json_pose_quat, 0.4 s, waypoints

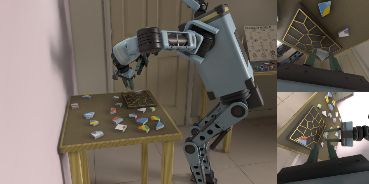R 434 180 150, -1 77 -64, 0 64 77, 28. L 441 292 86, -7 -38 -92, 93 -35 8, 39. Base. Camera -124 1465 542, 37 -86 -35, -92 -39 -1
{"right": {"position": [0.434, 0.180, 0.150], "rotation": [0.003, 0.003, -0.906, -0.424], "gripper": 0.028}, "left": {"position": [0.441, 0.292, 0.086], "rotation": [0.141, 0.811, 0.550, -0.139], "gripper": 0.039}, "base": [0.000, 0.000, 0.000]}

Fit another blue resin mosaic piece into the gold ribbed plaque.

{"right": {"position": [0.430, 0.223, 0.116], "rotation": [0.002, 0.005, -0.886, -0.464]}, "left": {"position": [0.432, 0.279, 0.090], "rotation": [0.205, 0.689, 0.664, -0.204], "gripper": 0.035}}
